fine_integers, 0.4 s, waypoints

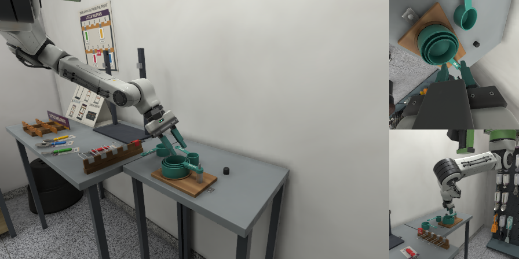R 682 119 109, 39 -39 -83, 91 5 41, 32. Base. Camera 415 -465 388, 47 83 -32, 87 -50 -1
68157,11862,10910,18400,17734,191,3166,0,0,0

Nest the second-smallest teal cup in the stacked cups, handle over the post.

66314,17578,10686,21884,14516,4200,3166,20,-12,1
